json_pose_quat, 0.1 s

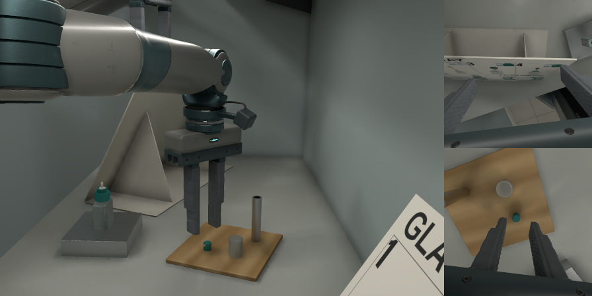R 593 92 58, -1 0 -100, -57 -82 0, 36. L 405 332 319, 0 0 -100, 0 -100 0, 128. Camera 797 -583 367, -24 94 -24, 97 25 1
{"right": {"position": [0.593, 0.092, 0.058], "rotation": [0.001, -0.955, 0.297, 0.004], "gripper": 0.036}, "left": {"position": [0.405, 0.332, 0.319], "rotation": [0.001, 1.000, 0.000, -0.001], "gripper": 0.128}}

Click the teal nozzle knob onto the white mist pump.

{"right": {"position": [0.600, 0.092, 0.043], "rotation": [0.002, -0.970, 0.244, 0.001]}, "left": {"position": [0.404, 0.332, 0.319]}}
